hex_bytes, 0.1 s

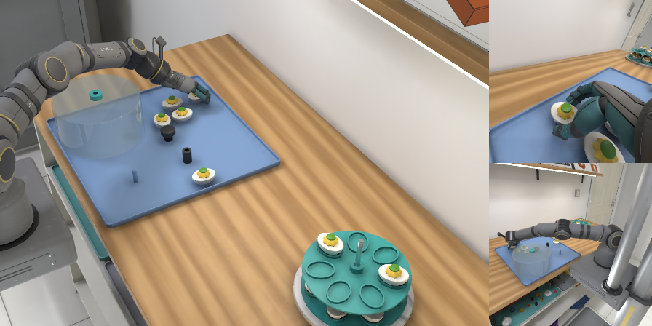R -124 997 1482, 34 82 47, 81 0 -58, 48, tips 13 9 105, 20 71 105, 5 69 105. Base. Camera 1021, 0 64 77, 100 0 0

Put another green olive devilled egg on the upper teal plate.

8008008008008008007CD7FF8488007FF7BF8008007BA803800800800
